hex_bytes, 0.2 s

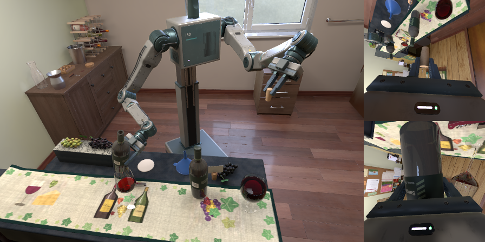R -364 758 767, -66 29 -69, 74 34 -57, 83. L 306 410 730, -60 71 -38, 54 0 -84, 21. Camera 923, -4 59 81, 100 7 0

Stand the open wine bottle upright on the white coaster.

8BC83F5CE7C38109AE5737FE7FA7FD800800800FFF
